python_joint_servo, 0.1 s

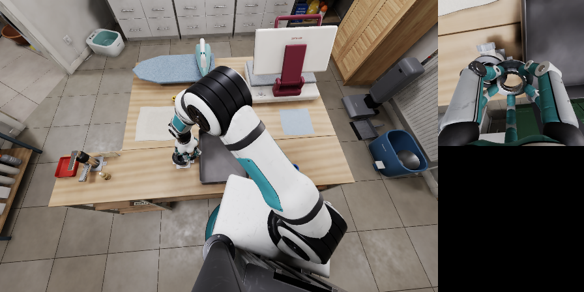R joints -62 51 102 0 27 -167, 300 457 147, 0 -1 -100, -65 -76 1, 50, tips 0 -33 147, 33 -11 146, 20 27 147, -19 26 146, -31 -10 146. Torso joints 885. Base. Head 17 65. Camera -1 208 1008, 40 12 -91, 29 -96 0
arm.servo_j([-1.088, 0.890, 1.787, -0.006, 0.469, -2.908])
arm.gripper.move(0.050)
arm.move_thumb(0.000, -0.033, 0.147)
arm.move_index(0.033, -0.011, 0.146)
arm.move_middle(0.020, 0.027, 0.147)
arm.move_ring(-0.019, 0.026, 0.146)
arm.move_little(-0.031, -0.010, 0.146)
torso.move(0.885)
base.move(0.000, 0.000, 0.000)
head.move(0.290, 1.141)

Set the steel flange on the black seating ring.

arm.servo_j([-1.147, 0.935, 1.677, 0.006, 0.528, -2.963])
arm.gripper.move(0.036)
arm.move_thumb(0.000, -0.018, 0.141)
arm.move_index(0.014, -0.005, 0.139)
arm.move_middle(0.008, 0.010, 0.138)
arm.move_ring(-0.008, 0.010, 0.137)
arm.move_little(-0.013, -0.004, 0.138)
